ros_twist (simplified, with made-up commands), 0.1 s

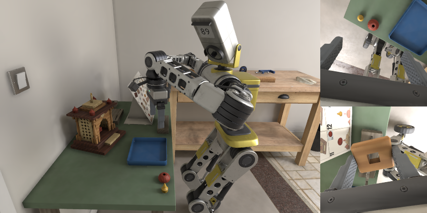R 297 -313 205, -1 0 -100, -96 -27 1, 61. L 370 292 307, 0 0 -100, 22 -97 0, 102. Base. Camera 392 958 633, -5 -92 -39, -100 5 0

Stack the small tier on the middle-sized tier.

right_twist: {linear: {x: 0.000, y: 0.000, z: 0.000}, angular: {x: 0.00, y: 0.00, z: 0.00}}
right_gripper: {position: 0.051}
left_twist: {linear: {x: 0.000, y: 0.000, z: 0.000}, angular: {x: 0.00, y: 0.00, z: 0.00}}
left_gripper: {position: 0.102}
cmd_vel: {linear: {x: -0.165, y: -0.009}, angular: {z: 0.47}}
